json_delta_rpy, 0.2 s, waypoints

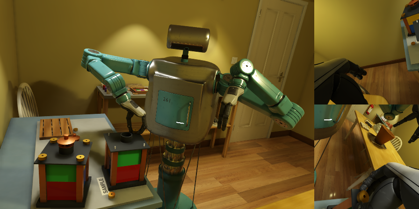R 425 -66 980, 0 -1 -100, -16 99 -1, 23, tips 14 27 124, 24 64 125, 6 65 125. L 379 285 1100, 0 0 -100, -100 0 0, 96, tips 15 12 123, 21 -106 124, 4 -106 125. Base. Camera 1226 361 1384, -88 -37 -29, -42 90 11

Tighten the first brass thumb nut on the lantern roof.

{"right": {"position": {"x": 0.0, "y": 1.1, "z": -0.3}, "rotation": {"roll": 0.3, "pitch": 0.1, "yaw": 49.5}, "grip": 0.26, "thumb": {"thumb_x": 0.1, "thumb_y": -0.4, "thumb_z": 0.1}, "index": {"index_x": 0.0, "index_y": 1.9, "index_z": 0.0}, "middle": {"middle_x": 0.0, "middle_y": 2.4, "middle_z": 0.0}}, "left": {"position": {"x": 0.2, "y": 0.4, "z": -0.9}}, "base": {"forward": -0.5, "left": 0.6, "turn_left": 0.0}}
